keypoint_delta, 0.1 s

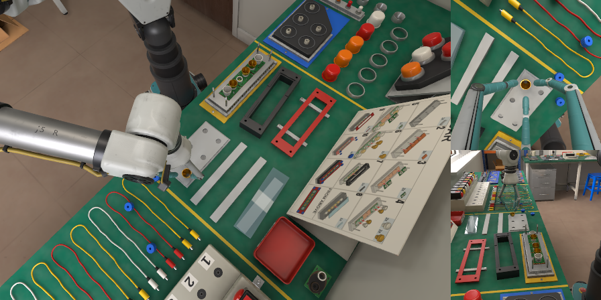R -119 648 187, 0 100 0, -82 0 57, 40, tips 0 -27 199, 23 14 200, -23 13 200. Base. Camera 1483, -1 93 36, 100 1 0

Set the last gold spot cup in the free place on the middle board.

R500512501t500500500i500500500m500500500 B500500500
